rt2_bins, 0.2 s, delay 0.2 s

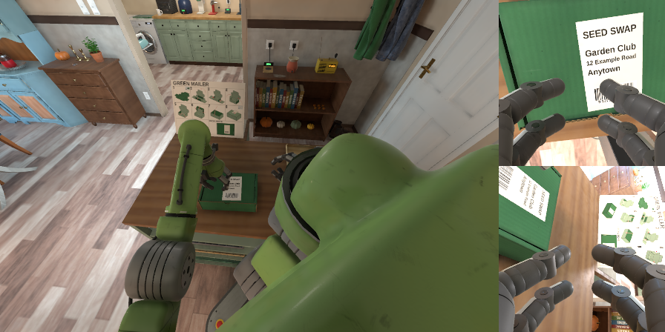R 284 -401 1107, 90 11 -42, 43 -36 83, 18, tips 18 -17 147, 18 17 147, -18 17 147, -18 -16 147. L 424 -227 1032, -5 -11 -99, -82 -57 10, 30, tips 19 23 146, 18 -23 146, -18 -23 146, -18 23 146. Base. Head -45 50. Camera 86 -58 1570, 45 -45 -77, -71 -71 0

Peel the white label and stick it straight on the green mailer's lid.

0 128 128 128 128 128 128 220 128 128 128 128 128 128 128 128 128 128 128 128 152 146 139 112 137 136 195 128 128 128 128 128 128 128 128 128 128 128 128 128 128 128 128 128
